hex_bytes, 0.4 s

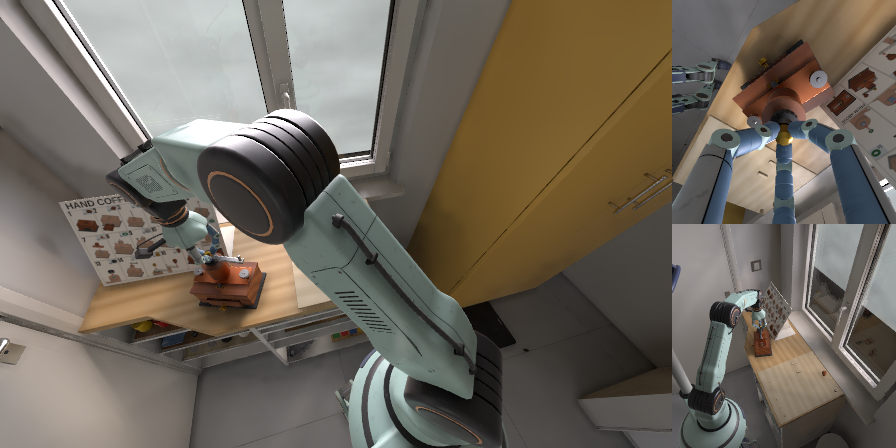R -347 511 330, 1 100 2, -36 -2 93, 11, tips 0 -13 146, 12 6 146, -12 7 146. Base. Camera 733, 0 76 65, 100 0 0

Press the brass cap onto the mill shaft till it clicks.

7F98048758027ED7FFDFC80084F7BE7A47C178B8677CC799800800800
